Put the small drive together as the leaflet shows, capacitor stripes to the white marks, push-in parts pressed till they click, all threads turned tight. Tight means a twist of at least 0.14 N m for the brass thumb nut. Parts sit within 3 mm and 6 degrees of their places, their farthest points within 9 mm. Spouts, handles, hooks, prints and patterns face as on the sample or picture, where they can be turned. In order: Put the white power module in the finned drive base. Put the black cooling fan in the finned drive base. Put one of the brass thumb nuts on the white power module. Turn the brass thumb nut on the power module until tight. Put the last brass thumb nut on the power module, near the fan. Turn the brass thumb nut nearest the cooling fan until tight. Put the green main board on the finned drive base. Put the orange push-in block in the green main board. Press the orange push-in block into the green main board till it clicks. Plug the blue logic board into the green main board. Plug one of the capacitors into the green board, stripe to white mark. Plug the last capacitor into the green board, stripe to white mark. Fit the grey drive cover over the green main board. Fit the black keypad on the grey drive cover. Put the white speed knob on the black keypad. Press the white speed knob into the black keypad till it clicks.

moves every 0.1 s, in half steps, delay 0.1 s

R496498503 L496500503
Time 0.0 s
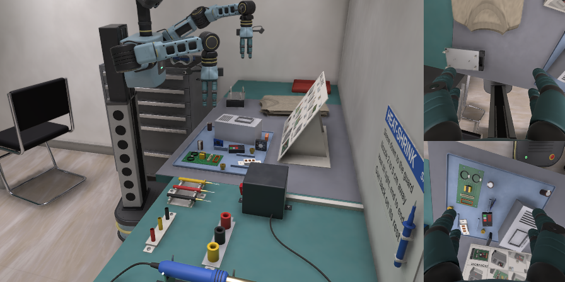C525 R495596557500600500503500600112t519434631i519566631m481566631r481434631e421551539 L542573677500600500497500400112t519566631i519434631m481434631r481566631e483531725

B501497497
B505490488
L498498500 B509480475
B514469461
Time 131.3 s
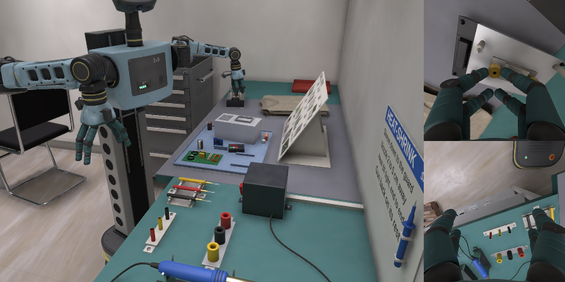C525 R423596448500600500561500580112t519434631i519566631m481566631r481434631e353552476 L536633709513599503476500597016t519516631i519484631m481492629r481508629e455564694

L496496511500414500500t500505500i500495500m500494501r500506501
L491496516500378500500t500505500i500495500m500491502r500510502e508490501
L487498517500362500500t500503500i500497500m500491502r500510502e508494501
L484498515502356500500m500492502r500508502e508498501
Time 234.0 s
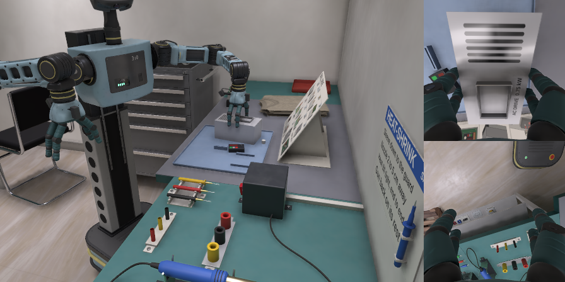C525 R400596455500600500561500580112t519434631i519566631m481566631r481434631e329552482 L525628583500600501544500590098t519557632i519443631m481443632r481557632e503571656

Lt500464500i500556494m500556494r500444494
Lt500464499i500555493r500444493
Lr500444493
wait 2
L499484504500498500500
L500468510500496500500
L500450536500486500500
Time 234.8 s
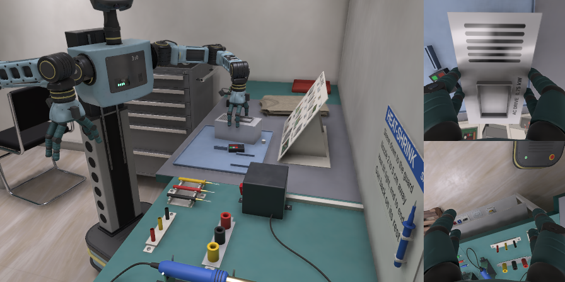C525 R400596455500600500561500580112t519434631i519566631m481566631r481434631e329552482 L525628583500600500543500590095t519556632i519444632m481444632r481556632e503571656

L501444565500474500500
L502440597500460500500
L504442619500450500500
L505446633500446500500
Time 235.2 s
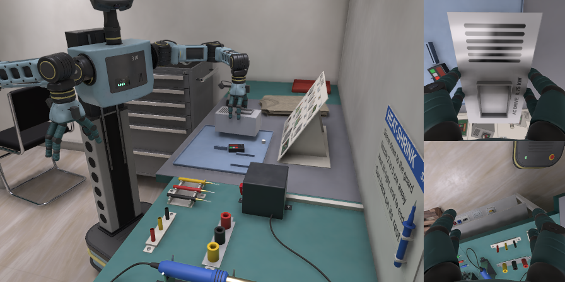C525 R400596455500600500561500580112t519434631i519566631m481566631r481434631e329552482 L526619593500600500530500595095t519556632i519444632m481444632r481556632e498567667

L506450639500442500500
L504454641500442500500
L504456641500440500500
L504458643502440500500
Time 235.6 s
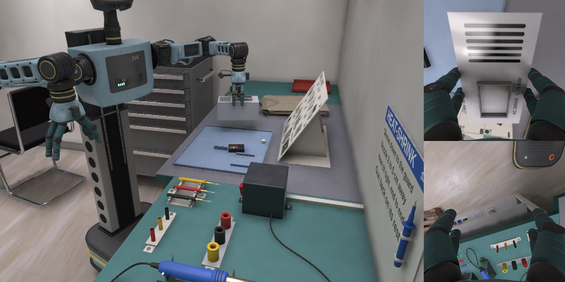C525 R400596455500600500561500580112t519434631i519566631m481566631r481434631e329552482 L527612612500600500503500600095t519556632i519444632m481444632r481556632e490564678

L504460643502440502500e422488564
L504462643502442502500e422494556
L504464643500440502500e425498547
L504466643500440500500
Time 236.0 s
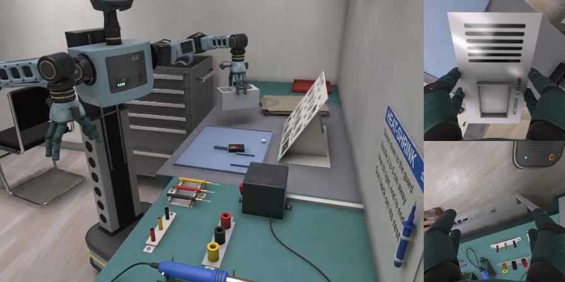C525 R400596455500600500561500580112t519434631i519566631m481566631r481434631e329552482 L529605636500600500468500595095t519556632i519444632m481444632r481556632e474561692

L505466645500440500500
L505468645502440500500
L505468645502440500500
L505470645502440500500
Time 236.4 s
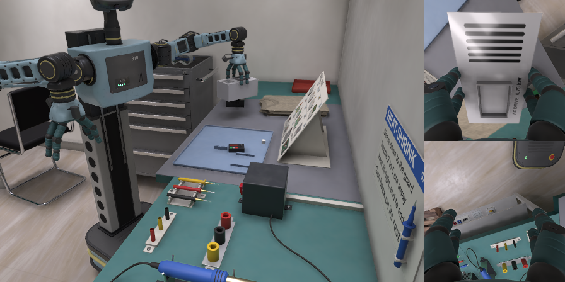C525 R400596455500600500561500580112t519434631i519566631m481566631r481434631e329552482 L530601656500600499442501582095t519556632i519444632m481444632r481556632e466561696

L505472645502440500500
L505474645502440500500
L505478645502440500500
L503480648502438500500
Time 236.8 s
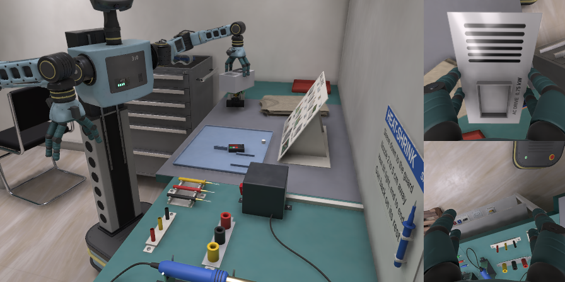C525 R400596455500600500561500580112t519434631i519566631m481566631r481434631e329552482 L531596682500600499417500556095t519556632i519444632m481444632r481556632e459559698

L505484645502440500500
L503492637502442500500
L503500623502448500500
L501514591502462500500
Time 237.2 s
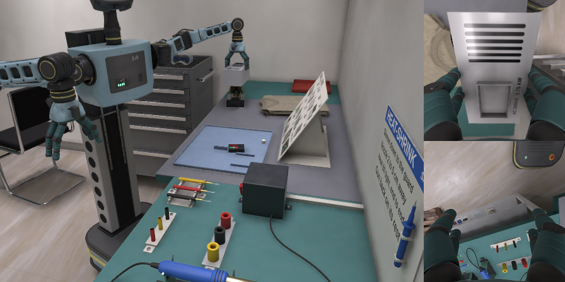C525 R400596455500600500561500580112t519434631i519566631m481566631r481434631e329552482 L532594701500600499405500530095t519556632i519444632m481444632r481556632e459558698

L500522559502476500500
L499520529
hold
L499502504502498500500
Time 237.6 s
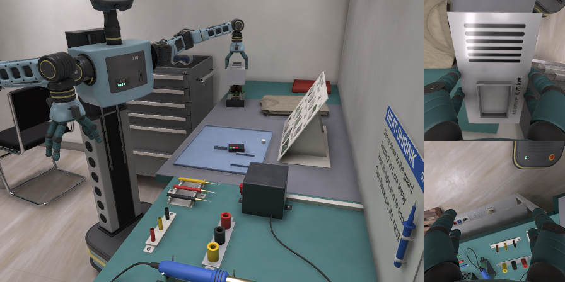C525 R400596455500600500561500580112t519434631i519566631m481566631r481434631e329552482 L533597714499600499401500513095t519556632i519444632m481444632r481556632e460558698

hold
hold
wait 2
L498498498
L495498497
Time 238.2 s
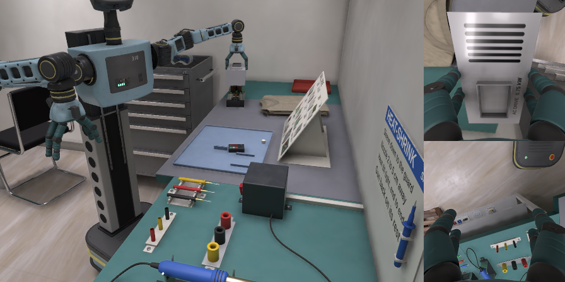C525 R400596455500600500561500580112t519434631i519566631m481566631r481434631e329552482 L533597714499600500401499512095t519556632i519444632m481444632r481556632e460558698

hold
hold
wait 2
L498504498
L498510498
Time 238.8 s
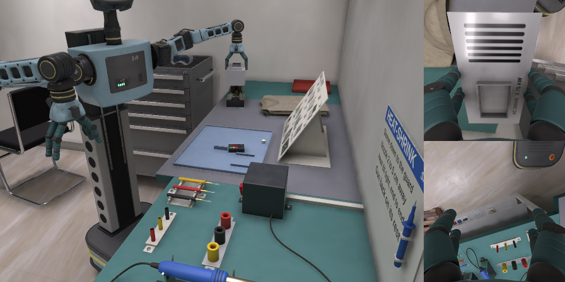C525 R400596455500600500561500580112t519434631i519566631m481566631r481434631e329552482 L533597714500600500401500512095t519556632i519444632m481444632r481556632e460558698

L498514498
L496514499502502498500
L496518499
L496524501
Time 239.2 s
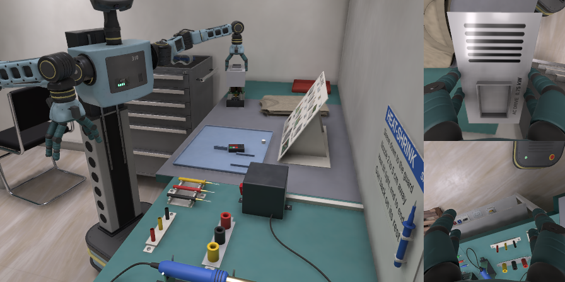C525 R400596455500600500561500580112t519434631i519566631m481566631r481434631e329552482 L533600713500600500401500512095t519556632i519444632m481444632r481556632e459558698

L498536500500500500500
L498548500
L498556500
L498560500
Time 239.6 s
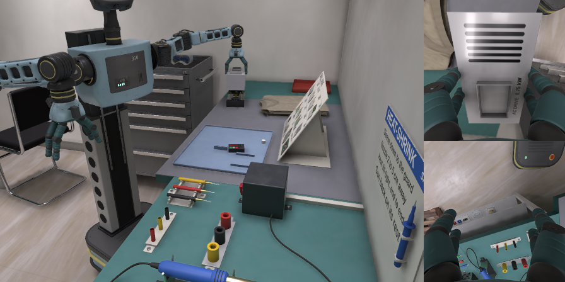C525 R400596455500600500561500580112t519434631i519566631m481566631r481434631e329552482 L533605713500600501401500513095t519556632i519444632m481444632r481556632e458559698

L498558500
L498552498
L498542498
L498532498
